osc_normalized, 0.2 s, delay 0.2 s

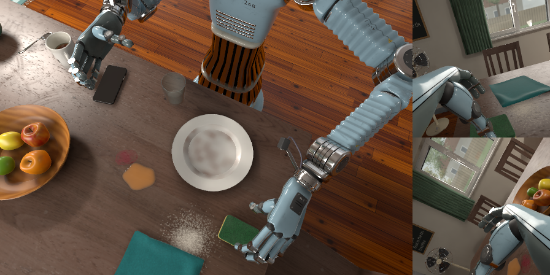R 557 -169 247, 32 93 16, 94 -30 -14, 108, tips 16 23 126, 25 155 127, 7 155 127, -11 156 122, -28 156 103. L 723 299 98, 24 -42 -87, -97 -6 -24, 92, tips 16 -34 127, 25 -143 128, 6 -143 128, -11 -144 122, -28 -147 106. Camera 806 192 699, -37 -13 -92, -44 89 5

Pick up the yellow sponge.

[0.000, 0.000, 0.000, 0.000, 0.000, 0.000, -1.00, 0.000, 0.000, 0.000, 0.000, 0.000, 0.000, 0.000, 0.000, 0.000, 0.000, 0.000, 0.000, 0.000, 0.000, 0.000, 0.010, 0.001, -0.009, 0.013, 0.003, -0.011, -0.70, 0.000, 0.000, 0.000, 0.000, 0.000, 0.000, 0.000, 0.000, 0.000, 0.000, 0.000, 0.000, 0.000, 0.000, 0.000]
